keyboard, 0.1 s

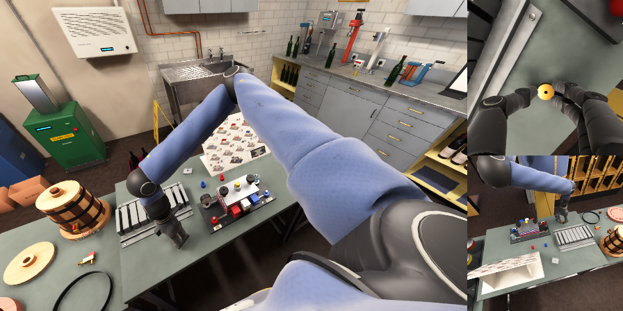R -249 751 304, 0 100 0, 86 -1 -51, 24, tips 0 -25 176, 15 22 178, -15 21 178. Base. Camera 773, 0 67 74, 100 0 0

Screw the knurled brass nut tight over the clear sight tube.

> d1 r6 s1 x15 middle 0 -1 0
